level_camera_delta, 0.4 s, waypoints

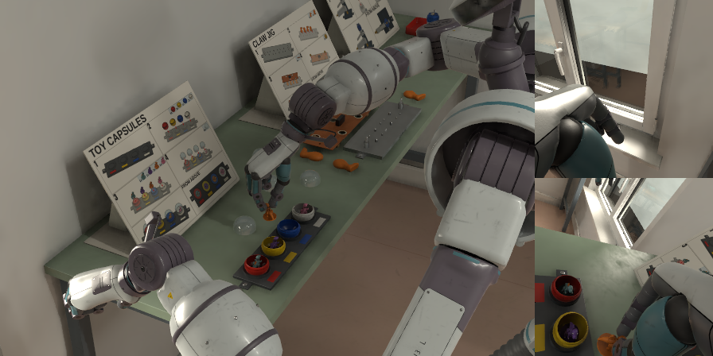R -5 1006 1521, -2 100 3, -92 -1 -39, 0, tips 21 46 153, 24 71 155, 9 55 82. L -321 976 1123, -11 87 49, 97 -1 23, 40, tips 22 -17 153, 22 -99 155, 8 -54 92. Camera 1113, 0 53 85, 100 1 0

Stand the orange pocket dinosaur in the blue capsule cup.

R528506508502559501500t501507498i501493498m500500500 L500500500500500500501t500500500i500500500m500500499
